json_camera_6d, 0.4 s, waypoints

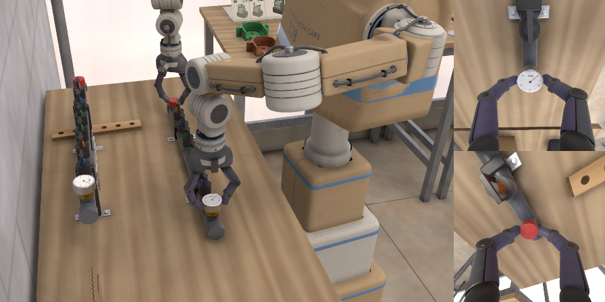R -155 -152 1602, 0 83 56, -95 -17 25, 27, tips 0 -22 146, 0 21 146. L -33 110 1193, 0 83 56, 96 -15 22, 38, tips 0 29 146, 0 -26 146. Base. Camera 840, 1 -83 -56
{"right": {"position": [-0.155, -0.152, 1.602], "rotation": [-0.300, 0.532, -0.792, -0.954, -0.169, 0.247], "gripper": 0.027, "thumb": [0.000, -0.022, 0.146], "index": [0.000, 0.021, 0.146]}, "left": {"position": [-0.033, 0.110, 1.193], "rotation": [-0.268, -0.538, 0.799, 0.963, -0.150, 0.222], "gripper": 0.038, "thumb": [0.000, 0.029, 0.146], "index": [0.000, -0.026, 0.146]}, "base": [0.000, 0.000, 0.000]}

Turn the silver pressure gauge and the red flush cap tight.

{"right": {"position": [-0.155, -0.152, 1.602], "rotation": [-0.484, 0.487, -0.727, -0.875, -0.271, 0.401], "gripper": 0.012, "thumb": [0.000, 0.005, 0.134], "index": [0.000, -0.016, 0.127]}, "left": {"position": [-0.033, 0.109, 1.193], "rotation": [-0.071, -0.556, 0.828, 0.997, -0.040, 0.058], "gripper": 0.023, "thumb": [0.000, 0.000, 0.135], "index": [0.000, 0.012, 0.128]}, "base": [0.000, 0.000, 0.001]}
